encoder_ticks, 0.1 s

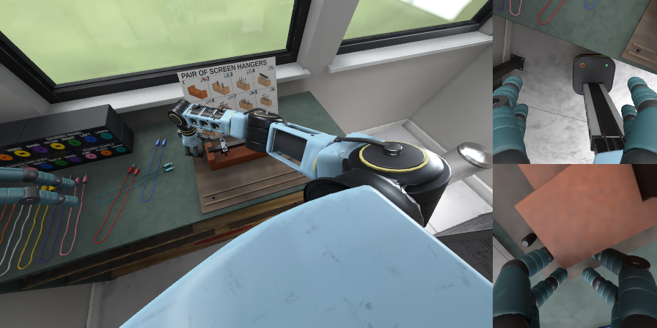R joints 61 9 -65 42 56 -81 -101, 588 -122 28, 0 0 -100, -66 75 0, 18, tips 18 -17 131, 19 17 131, -19 17 131, -19 -17 131. L joints 134 58 -105 121 -59 98 -28, 361 200 379, 0 0 -100, 0 -100 0, 112, tips 19 66 131, 19 -66 131, -19 -66 131, -19 66 131. Torso joints 746. Base. Head -36 58. Camera 109 -39 631, 42 -31 -85, -59 -81 0
2741,2145,1308,2530,2690,1123,893,18,18,-17,131,19,17,131,-19,17,131,-19,-17,131,3572,2706,852,3428,1378,3158,1735,112,19,66,131,19,-66,131,-19,-66,131,-19,66,131,746,0,0,2048,1636,2713

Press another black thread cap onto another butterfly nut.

2740,2144,1308,2528,2689,1126,894,18,19,-16,131,19,16,131,-19,17,131,-19,-17,131,3572,2706,852,3427,1378,3158,1735,112,19,66,131,19,-66,131,-19,-66,131,-19,66,131,746,0,0,2048,1636,2713
